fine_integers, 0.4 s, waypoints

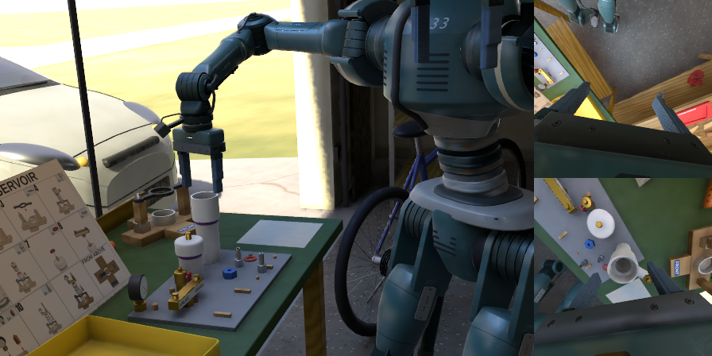R 397 -358 185, 1 1 -100, 38 -92 0, 81. L 300 292 483, 0 0 -100, 0 100 0, 110. Base. Camera 932 961 579, -45 -85 -26, -88 48 -6
39658,-35768,18469,-30753,-6108,-158,8149,30019,29215,48264,-28,31408,-13,11000,0,0,0

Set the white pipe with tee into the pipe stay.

39295,-35933,13250,-30743,-6099,-152,8149,30024,29185,48259,-29,31408,-13,11000,-29,1,-3
